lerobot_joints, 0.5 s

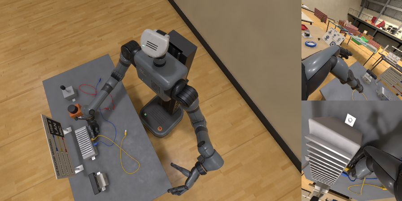R joints 17 19 -14 81 60 -62 127, 637 -119 44, 48 87 -10, -8 -7 -99, 5, tips 16 34 124, 24 57 126, 6 54 125, -14 43 56. L joints -9 23 56 138 74 -83 53, 417 450 400, 56 -70 -44, -78 -62 -2, 96, tips 17 13 122, 29 -106 123, 6 -107 125, -18 -107 121. Torso joints 708. Base. Camera 420 348 1287, -23 -28 -93, -72 70 -4
{"right_j1.pos": 17.0, "right_j2.pos": 19.2, "right_j3.pos": -14.3, "right_j4.pos": 81.0, "right_j5.pos": 60.4, "right_j6.pos": -62.0, "right_j7.pos": 126.6, "right_grip.pos": 5, "right_thumb_x.pos": 15.5, "right_thumb_y.pos": 34.1, "right_thumb_z.pos": 124.0, "right_index_x.pos": 24.3, "right_index_y.pos": 56.6, "right_index_z.pos": 125.8, "right_middle_x.pos": 5.6, "right_middle_y.pos": 54.2, "right_middle_z.pos": 125.2, "right_ring_x.pos": -13.6, "right_ring_y.pos": 43.2, "right_ring_z.pos": 56.1, "left_j1.pos": -8.8, "left_j2.pos": 23.3, "left_j3.pos": 56.3, "left_j4.pos": 137.6, "left_j5.pos": 73.8, "left_j6.pos": -83.0, "left_j7.pos": 52.9, "left_grip.pos": 100, "left_thumb_x.pos": 16.8, "left_thumb_y.pos": 12.6, "left_thumb_z.pos": 122.0, "left_index_x.pos": 29.1, "left_index_y.pos": -106.0, "left_index_z.pos": 123.5, "left_middle_x.pos": 5.6, "left_middle_y.pos": -106.9, "left_middle_z.pos": 124.6, "left_ring_x.pos": -18.0, "left_ring_y.pos": -107.0, "left_ring_z.pos": 121.0, "t1.pos": 708.4, "forward.pos": 0.0, "left.pos": 0.0, "turn_left.pos": 0.0}

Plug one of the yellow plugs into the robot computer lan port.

{"right_j1.pos": 17.0, "right_j2.pos": 19.5, "right_j3.pos": -14.0, "right_j4.pos": 80.6, "right_j5.pos": 61.1, "right_j6.pos": -62.2, "right_j7.pos": 125.8, "right_grip.pos": 29, "right_thumb_x.pos": 16.9, "right_thumb_y.pos": 25.5, "right_thumb_z.pos": 123.8, "right_index_x.pos": 25.5, "right_index_y.pos": 68.0, "right_index_z.pos": 124.3, "right_middle_x.pos": 5.6, "right_middle_y.pos": 70.2, "right_middle_z.pos": 124.1, "right_ring_x.pos": -13.5, "right_ring_y.pos": 40.1, "right_ring_z.pos": 66.5, "left_j1.pos": -8.7, "left_j2.pos": 23.4, "left_j3.pos": 56.0, "left_j4.pos": 137.7, "left_j5.pos": 73.5, "left_j6.pos": -82.9, "left_j7.pos": 53.1, "left_grip.pos": 100, "left_thumb_x.pos": 16.8, "left_thumb_y.pos": 12.6, "left_thumb_z.pos": 122.0, "left_index_x.pos": 29.1, "left_index_y.pos": -105.9, "left_index_z.pos": 123.5, "left_middle_x.pos": 5.6, "left_middle_y.pos": -106.9, "left_middle_z.pos": 124.6, "left_ring_x.pos": -18.0, "left_ring_y.pos": -107.0, "left_ring_z.pos": 121.0, "t1.pos": 708.3, "forward.pos": -0.3, "left.pos": 0.0, "turn_left.pos": 0.0}
